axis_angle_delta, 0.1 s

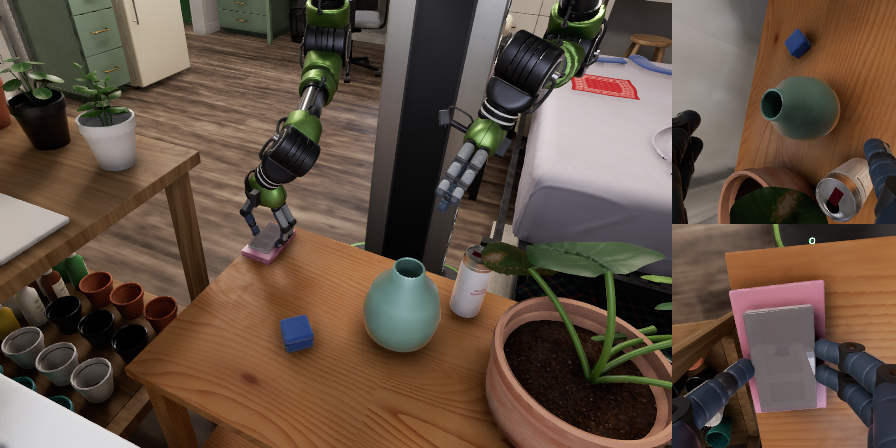R 310 -236 652, 0 0 -100, 4 100 0, 47, tips 0 -32 145, 12 32 146, -12 32 147. L 327 126 867, 66 -25 -71, -75 -9 -66, 126, tips 0 75 145, 12 -74 147, -12 -74 147. Camera 959 180 1265, -74 -29 -61, -39 92 4

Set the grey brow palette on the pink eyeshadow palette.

right position: 0.0 0.0 0.3; gripper: 5.1; thumb: 0.0 -0.2 0.0; index: 0.0 0.4 0.0; middle: 0.0 0.4 0.0
left position: 0.0 0.0 0.0
